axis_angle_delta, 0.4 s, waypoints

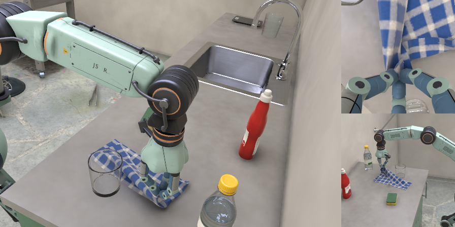R 623 38 987, -1 0 -100, 88 47 0, 2, tips 0 -7 148, 7 6 148, -8 6 148. Camera 759 -344 1469, -28 78 -56, 91 40 11

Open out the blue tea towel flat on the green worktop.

position: 1.1 -2.2 -1.5; gripper: 0.0; thumb: 0.0 1.0 -0.5; index: -1.1 -0.7 -0.6; middle: 1.0 -0.8 -0.6
